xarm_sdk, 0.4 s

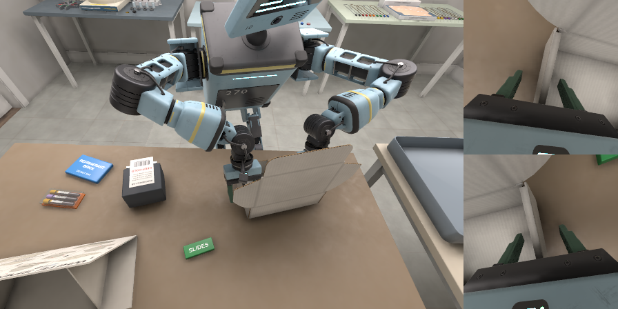R 538 -122 29, 34 1 -94, 3 -100 0, 72. L 532 125 29, 34 0 -94, 2 -100 0, 72. Base. Camera 888 -257 667, -63 16 -76, 21 98 3
right.set_servo_cartesian([538.2, -122.2, 28.5, -179.9, -20.0, 1.5])
right.set_gripper_position(555)
left.set_servo_cartesian([531.5, 124.9, 29.0, 179.7, -20.0, 1.4])
left.set_gripper_position(559)
base.move(0.0, 0.0, 0.0)

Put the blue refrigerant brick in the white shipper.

right.set_servo_cartesian([537.6, -122.4, 30.5, -179.9, -20.0, 1.5])
right.set_gripper_position(559)
left.set_servo_cartesian([531.7, 125.1, 31.3, 179.7, -20.0, 1.5])
